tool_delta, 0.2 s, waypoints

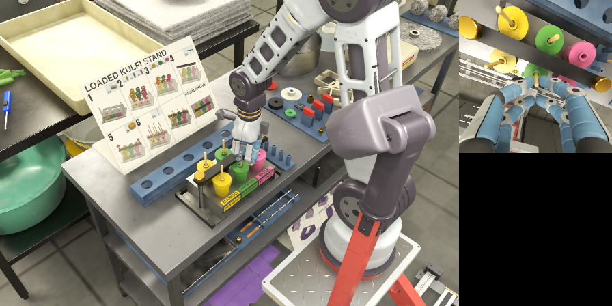R 51 829 829, 0 100 0, 38 0 93, 5, tips 18 -9 146, 18 12 147, -18 7 146, -18 -8 146. Camera 992, 0 70 71, 100 0 0

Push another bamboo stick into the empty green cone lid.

R500500500500500500514t500491500i500507500m500509501r500492501
